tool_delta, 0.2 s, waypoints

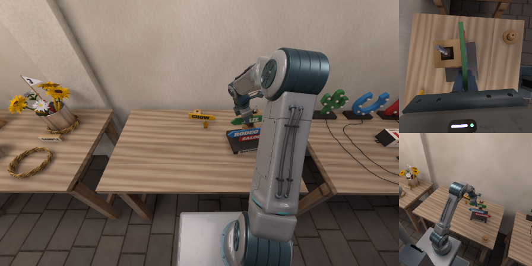R 248 573 599, 38 92 8, 18 1 -98, 8. Base. Camera 804, 0 75 66, 100 0 0

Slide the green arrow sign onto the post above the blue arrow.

R498501503500500500492 B500500500
